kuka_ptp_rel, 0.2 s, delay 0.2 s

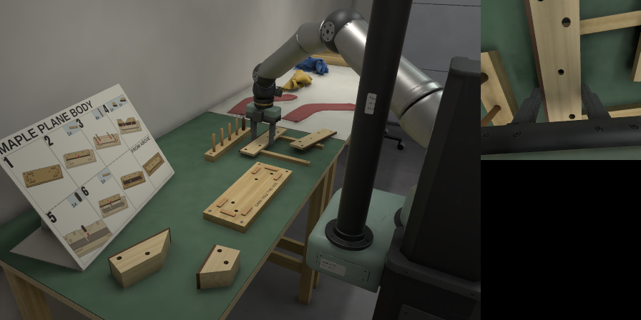R joints -55 59 4 66 -4 55 -117, 398 556 828, 0 -1 -100, -6 -100 1, 57. Torso joints 517. Camera -656 66 1365, 77 42 -47, 48 -88 1

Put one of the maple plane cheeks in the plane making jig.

PTP_REL {A1 -1.87, A2 -2.65, A3 -3.00, A4 2.66, A5 3.06, A6 -0.23, A7 5.87}
GRIP(47.2)
SET_torso({t1 -1.5})
